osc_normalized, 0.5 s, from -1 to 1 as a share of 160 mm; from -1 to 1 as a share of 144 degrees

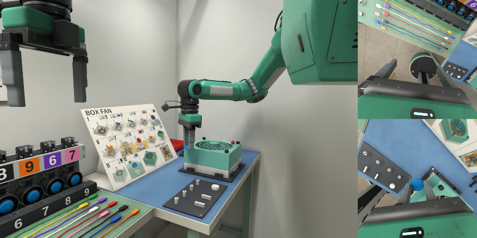R 430 -276 130, 0 0 -100, 61 -79 0, 34. L 529 229 322, 0 0 -100, 0 -100 0, 110. Base. Camera 228 511 336, 29 -95 -13, -96 -30 1

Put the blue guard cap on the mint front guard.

[-0.376, -0.633, 0.052, 0.003, 0.000, 0.000, 0.56, -0.001, -0.005, 0.001, 0.000, 0.000, 0.000, -1.00, 0.000, 0.000, 0.000]
